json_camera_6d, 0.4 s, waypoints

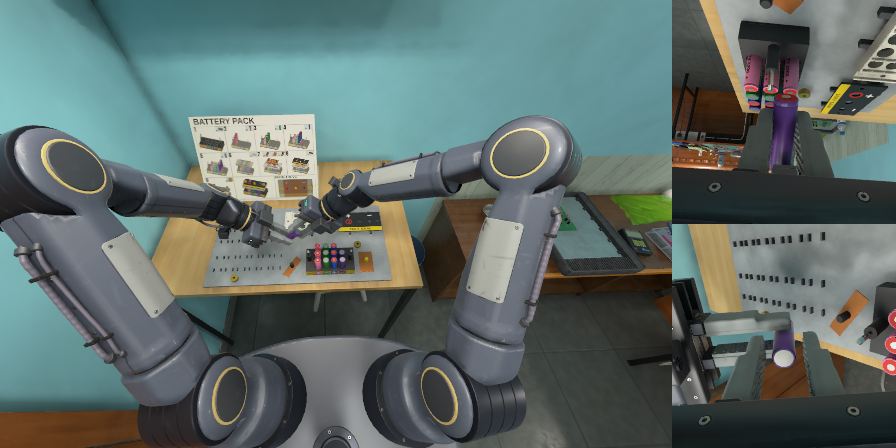R -105 20 695, -70 44 56, 71 39 59, 30. L -135 37 711, 70 39 59, -4 -81 58, 17. Base. Camera 742, 0 -58 -81
{"right": {"position": [-0.105, 0.020, 0.695], "rotation": [-0.041, -0.809, 0.587, 0.712, 0.388, 0.585], "gripper": 0.030}, "left": {"position": [-0.135, 0.037, 0.711], "rotation": [-0.708, 0.435, 0.556, -0.041, -0.811, 0.583], "gripper": 0.017}, "base": [0.000, 0.000, 0.000]}

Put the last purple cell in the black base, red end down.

{"right": {"position": [-0.106, 0.020, 0.696], "rotation": [-0.039, -0.810, 0.586, 0.712, 0.389, 0.585], "gripper": 0.000}, "left": {"position": [-0.135, 0.038, 0.711], "rotation": [-0.709, 0.434, 0.556, -0.040, -0.812, 0.582], "gripper": 0.000}, "base": [0.000, 0.000, 0.000]}
